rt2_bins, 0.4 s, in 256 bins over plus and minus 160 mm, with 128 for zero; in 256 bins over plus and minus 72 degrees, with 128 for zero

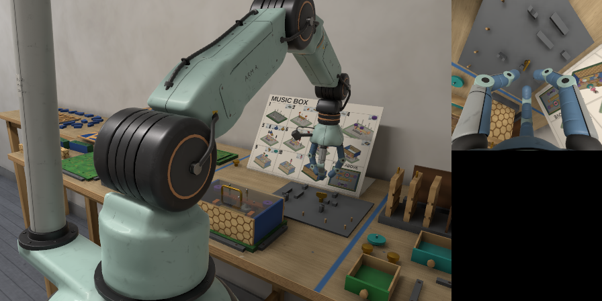R 638 29 99, 0 0 -100, 98 21 0, 28, tips 0 -22 147, 19 11 147, -19 11 147. Base. Camera -289 -337 466, 75 59 -30, 62 -78 1

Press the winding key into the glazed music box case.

0 130 128 125 128 128 128 205 128 128 128 128 128 128 128 128 128 128 128 128
